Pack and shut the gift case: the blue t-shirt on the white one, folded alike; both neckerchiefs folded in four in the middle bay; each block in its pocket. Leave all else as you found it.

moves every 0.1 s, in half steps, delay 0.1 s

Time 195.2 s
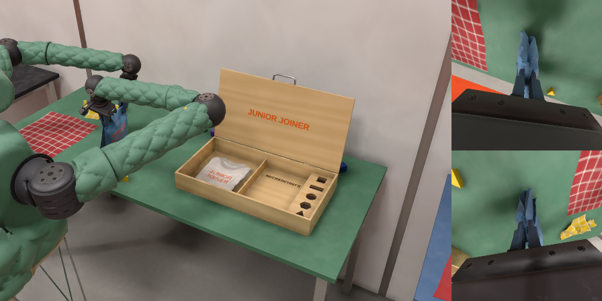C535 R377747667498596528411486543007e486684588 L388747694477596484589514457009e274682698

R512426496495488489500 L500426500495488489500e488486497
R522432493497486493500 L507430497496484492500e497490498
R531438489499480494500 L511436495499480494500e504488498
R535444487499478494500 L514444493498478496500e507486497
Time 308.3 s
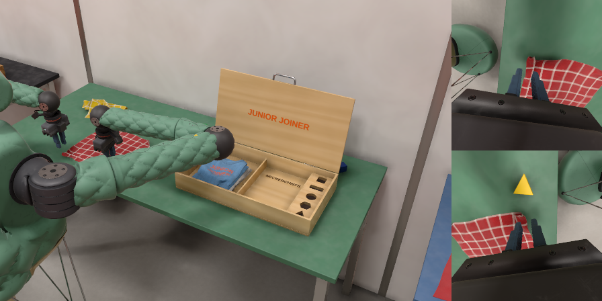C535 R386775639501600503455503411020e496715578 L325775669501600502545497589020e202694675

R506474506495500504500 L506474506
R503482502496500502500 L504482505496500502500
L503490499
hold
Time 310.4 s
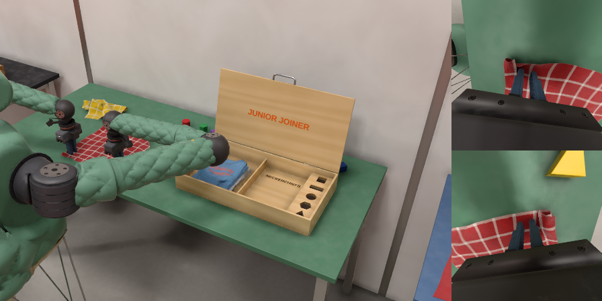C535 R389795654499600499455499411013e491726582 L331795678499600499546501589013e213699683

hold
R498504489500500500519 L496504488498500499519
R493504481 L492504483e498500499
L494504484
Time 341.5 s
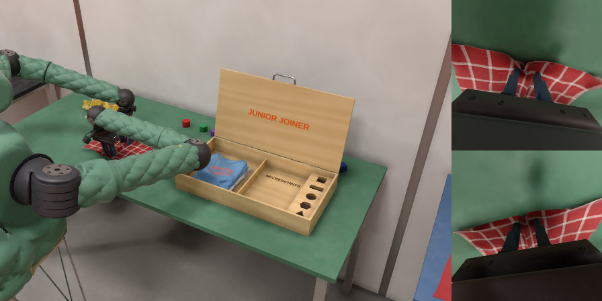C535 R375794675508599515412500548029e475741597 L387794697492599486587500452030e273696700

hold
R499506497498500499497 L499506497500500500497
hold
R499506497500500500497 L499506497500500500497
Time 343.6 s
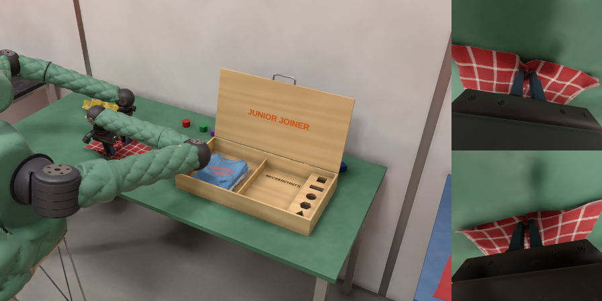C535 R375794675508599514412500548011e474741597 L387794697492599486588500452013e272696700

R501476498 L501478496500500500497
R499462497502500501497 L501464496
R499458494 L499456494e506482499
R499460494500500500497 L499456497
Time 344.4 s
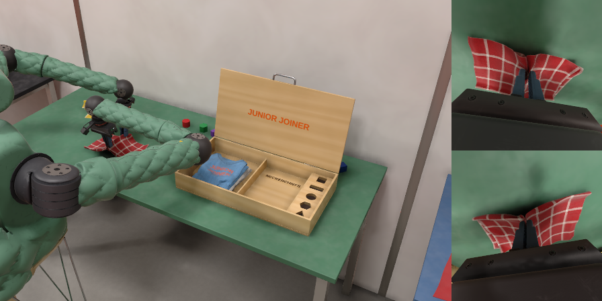C535 R375781675508599515412500548002e475734598 L387781697493599485588499452009e270690699

L499490497
L501496498500500500496
L501498498500500500508
L499498497502500501497
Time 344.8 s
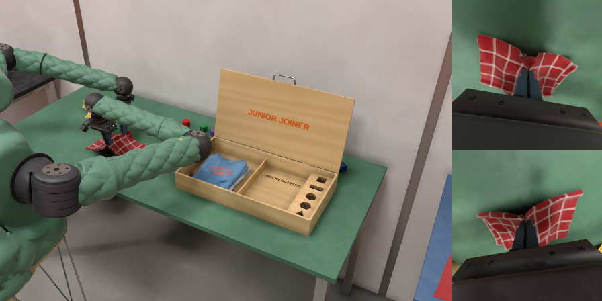C535 R375780675508599514412500548002e475733599 L387780697492599485588499452003e270689699

L499498497502500501497
L501498496
hold
hold
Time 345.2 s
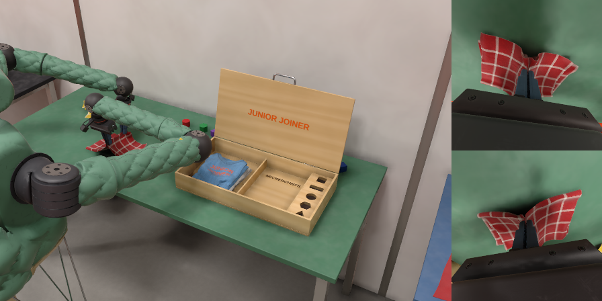C535 R375780675508599514412500548002e475733599 L387780697492599486588500452002e270689699

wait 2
R502504497 L501504498
R502512497 L501512498
R499522497 L499522497
R499530497 L499530497
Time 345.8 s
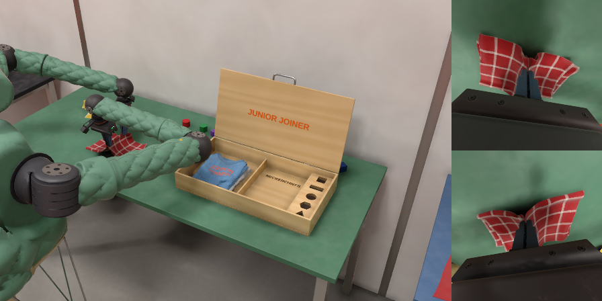C535 R375783675508599514412500548002e475735598 L387783697492599486588500452002e270691700

R499534497 L501534498e519522503
R499534497 L502534497
R499534497 L502532497
R499532497 L499532497
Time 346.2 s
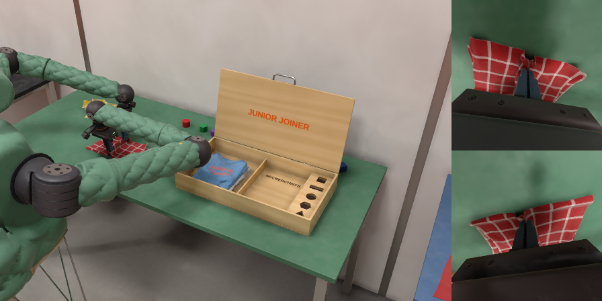C535 R375791675508599514412500548002e475739597 L387791697492599485588500452002e272694700

R501524498 L499524497
R501516498 L499516497
R501510498
hold
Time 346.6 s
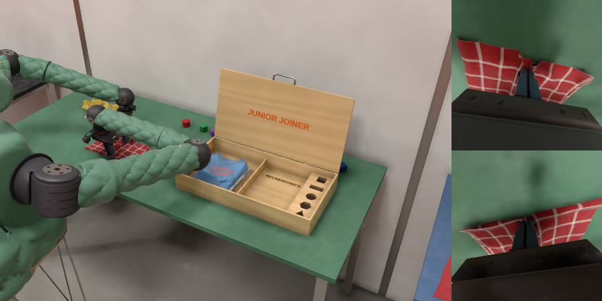C535 R375794675508599515412500548003e474741597 L387793697492599486588500452002e272696700

hold
R501508498500500500519 L499514497500500500520
hold
hold
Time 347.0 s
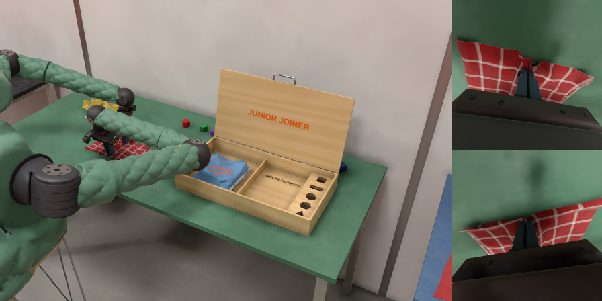C535 R375794675508598515412500548014e474742597 L387794697492599486588500452022e273697700

hold
hold
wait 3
R501504498500502500521 L498506499500500500520
hold
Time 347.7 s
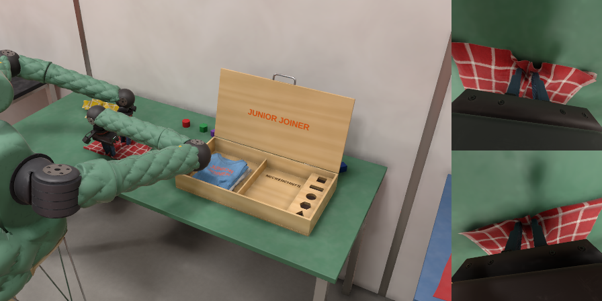C535 R375794675508599515412500548021e474742597 L387794697492599486588500452022e273697700

R501504498500500500500
hold
L498506496
hold
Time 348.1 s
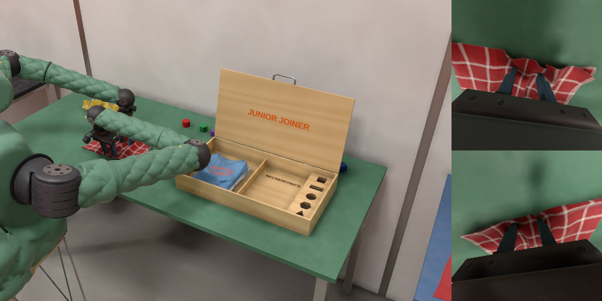C535 R375794675508599515412500548042e474742597 L387794697492599486588500452041e273697700

hold
hold
R502504497500500500520 L498506496497500501521
hold
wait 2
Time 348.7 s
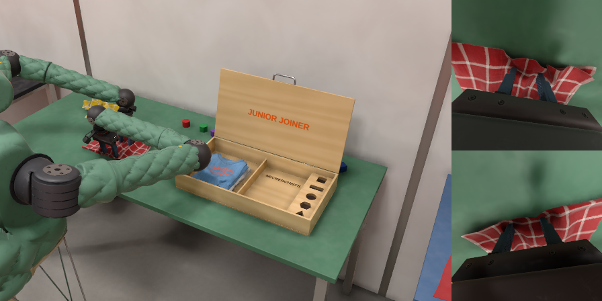C535 R375794675508599515412500548061e474742597 L387794697492599486588500452061e273697700

R501504498
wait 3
R501504498500500500497 L497506498500500500497
hold
R501504498500500500497
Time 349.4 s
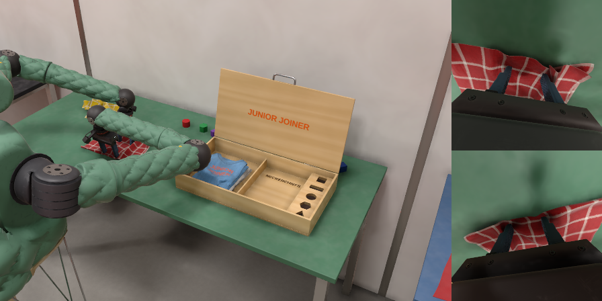C535 R375794675508599514412500548058e474742597 L387794697492599486588500452059e273697700

L499506497498500499497
R501504498500500500497
L499506497500500500497
R501504498500502500497
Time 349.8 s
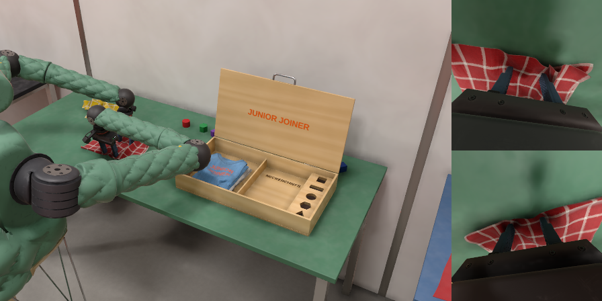C535 R375794675508599514412500548053e474742597 L387794697492599486588500452053e273697700

L501506496498502499497
R501504498500500500497
L501506496500500500497
R502504497500500500497
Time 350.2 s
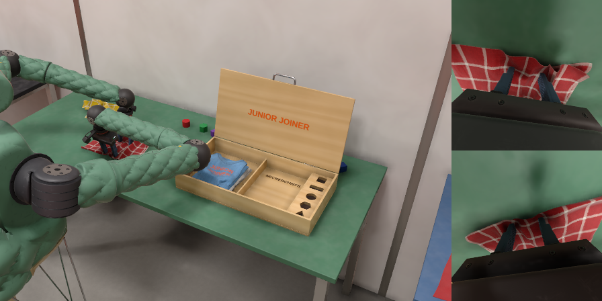C535 R375794675508599514412500548045e474742597 L387794697492599486588501452048e273697700

Re500500500 L501506496498500499497
R501504498500500500497
L498506496498500499497
R501504498500500500497
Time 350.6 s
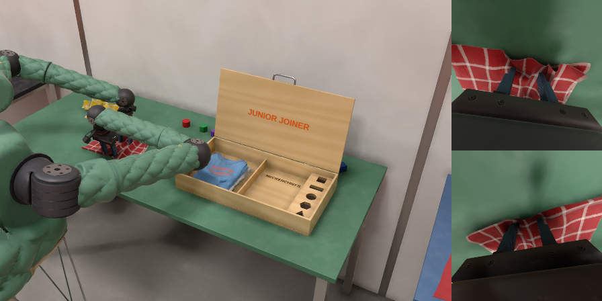C535 R375794675508599514412500548042e474741597 L387794697492599486588500452042e272697700

L501506496500500500497
R501504498501500498497
L501506496498500499497
R502504497500500500497
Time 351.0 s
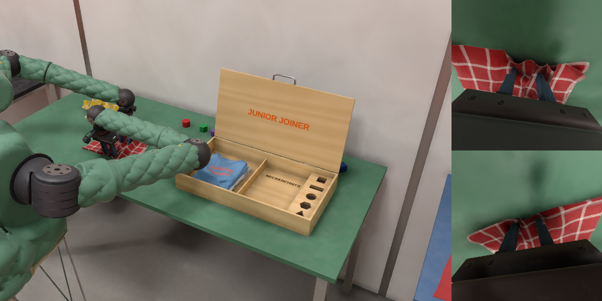C535 R375794675508599514412501548034e474741597 L387794697492599486588500452037e273697700

L501506496500500500497
R501504498500502500497
L501506496498502499497
R501504498500500500497 Le509506501
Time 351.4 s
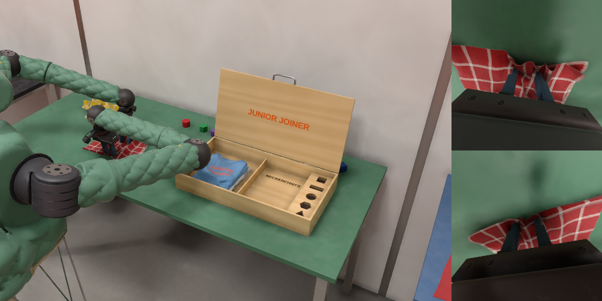C535 R375794675508599514413500549028e474741597 L387794697492599486587500451032e273697700

L498506496498500499497
R502504497500500500497
L501506496500500500497
R501504498500500500497
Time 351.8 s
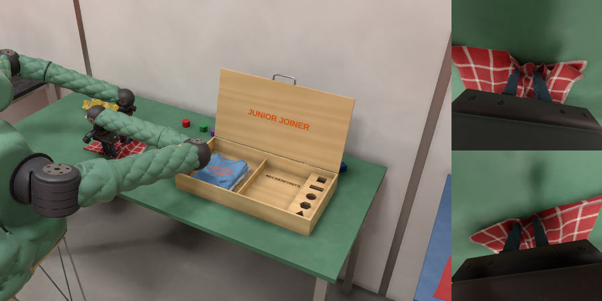C535 R375794675508599514412500548026e475741597 L387794697492599486587500452026e273696700

L501506496498500499497
R499504497500500500497
L501506496500500500497
R501504498502500501497
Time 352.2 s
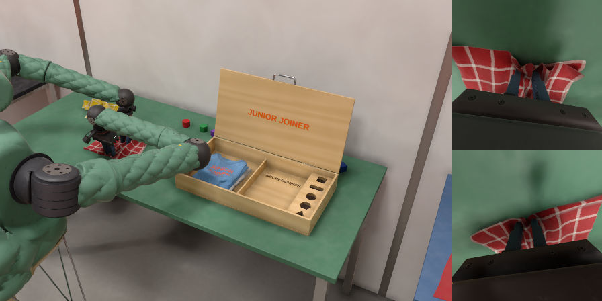C535 R375794675508599514412500548020e474741597 L387794697492599486588500452021e273696700

L501506496498500499497
R501504498500500500497
L501506496498500499497
R499504497500500500497
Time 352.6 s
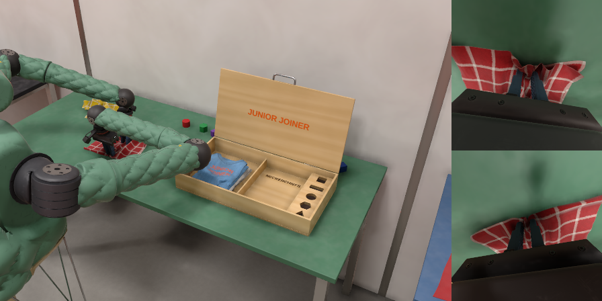C535 R375794675508599514412500548015e475741597 L387794697492599486588500452016e273696700

L501506496500500500497
R501504498500500500497
L501506496500502500497
R501504498500500500497
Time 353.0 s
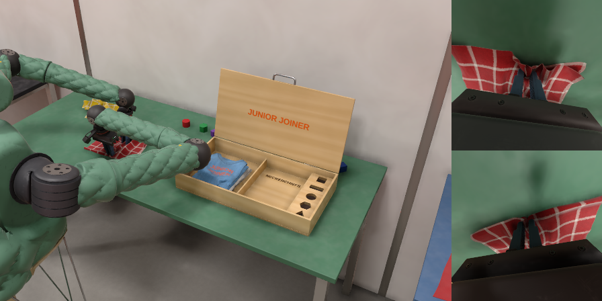C535 R375794675508599514412500548010e474741597 L387794697492599486587500452012e273696700

L501506496498500499497
hold
hold
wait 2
L501506496500500500496
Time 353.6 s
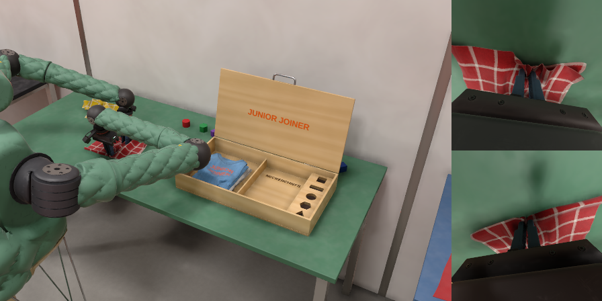C535 R375794675508599514412500548006e474741597 L387794697492599486588500452010e273696700

L501506496500500500508
L501506496500500500497
hold
L499506497498500499497
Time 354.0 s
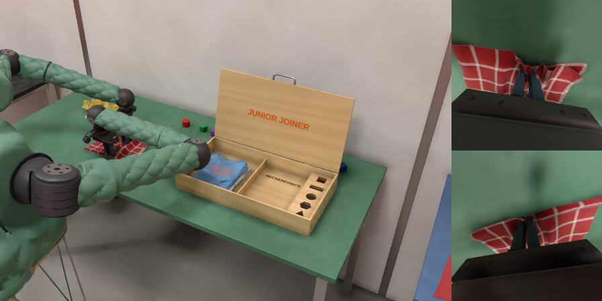C535 R375794675508599514412500548006e474741597 L387794697492599486588500452003e273696700

L499506497498500499497
hold
hold
L498504496499502502508
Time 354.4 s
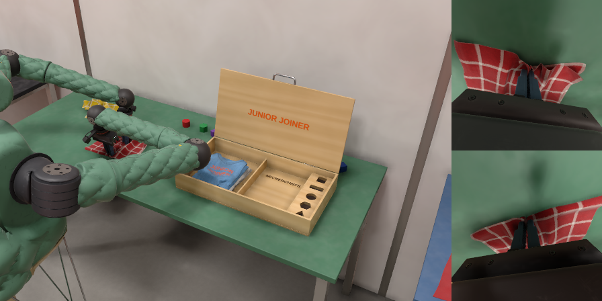C535 R375794675508599514412500548006e474741597 L387794697493599486588499452002e272696700

hold
L501506496500500500500
hold
hold
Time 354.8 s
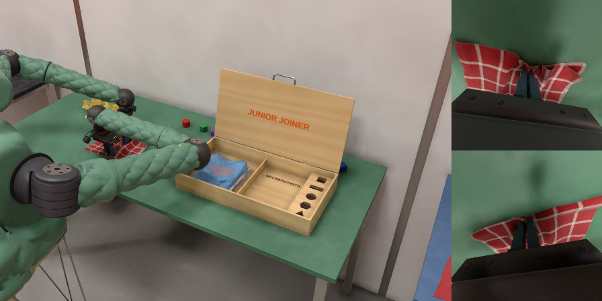C535 R375794675508599514412500548006e474741597 L387794697493599486587500452003e273696700

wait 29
R502498497 L499500497
R502492497 L499492497
R499480497502500501497 L499480497
R499468497 L501468496
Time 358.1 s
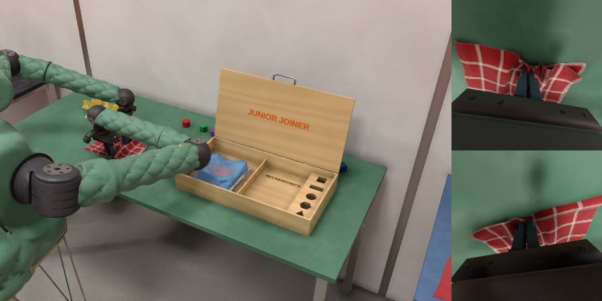C535 R375793675508599514412500548004e475740597 L387793697492599485587499451003e272696700

R499464497 L499464494
R501464496 L501464496
R499466497 L501464498e510490499
R499470497 L501468498e510490499
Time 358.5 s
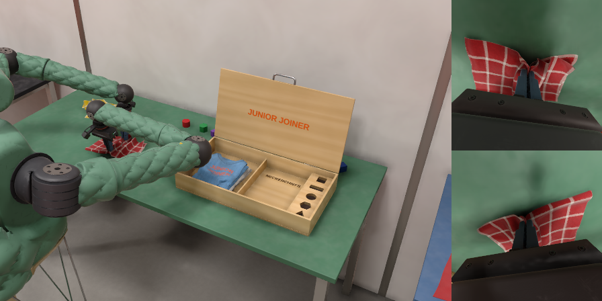C535 R375786675508599515412500548002e475737598 L387786697493599485587499451003e271692700

R499476497500500500508 L499476497e507496500
R501482498 L499484497
L499490497
hold
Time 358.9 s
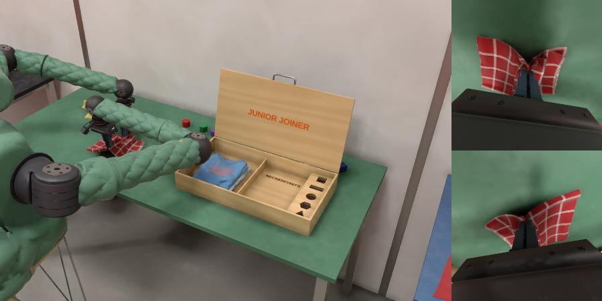C535 R375782675508599514412500548002e475735598 L387782697493599485587499451003e270690700

R499498497
hold
hold
hold
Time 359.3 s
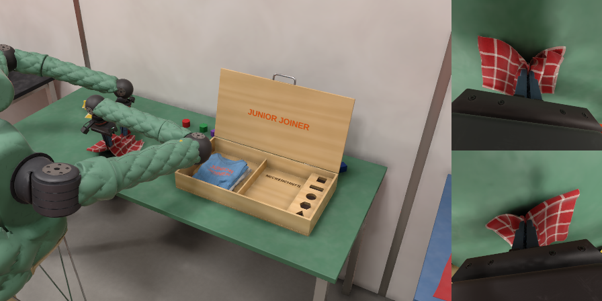C535 R375782675508599514412500548003e475735598 L387782697492599485587499451003e270690700

hold
R501484496 L501484498
R501470496 L501470498
R501456498 L499454497502498501500
R501446498500498500500e500472507 L499446497
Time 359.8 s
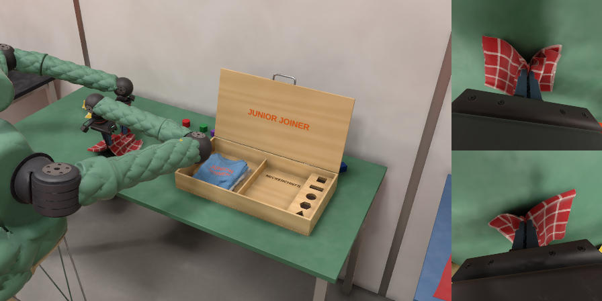C535 R375777675508599515412500548003e475733599 L387777697492599486588500452003e269688699

R502436497500494500500 L500438500500496500500e502478497
R505434496501492498500 L500434500500492500500e505476496
R507432497500492500500 L498432499500490500500e501478496
R507430497500490500500 L497430501500488500500e498480496
